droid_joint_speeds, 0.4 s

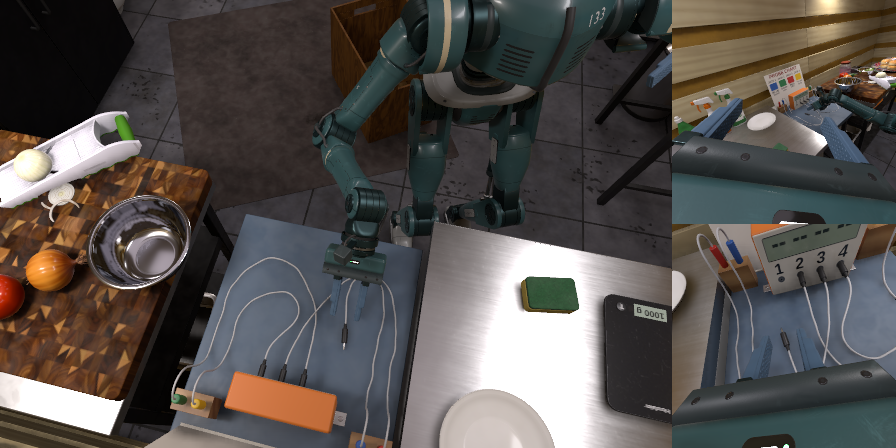R joints 11 38 6 111 -161 74 26, 535 -447 73, 75 -27 -61, -34 -94 0, 36. L joints 61 66 -22 143 -95 43 4, 351 95 403, 54 -84 -7, -79 -47 -39, 110. Torso joints 389. Base. Camera 749 -486 920, -43 4 -90, 12 99 -1

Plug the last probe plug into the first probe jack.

[-0.02, 0.04, -0.02, -0.20, 0.21, -0.28, -0.22, 0.82, 0.00, 0.00, 0.00, 0.00, 0.00, 0.00, 0.00, 0.00, 0.000, 0.000, 0.000, 0.000]
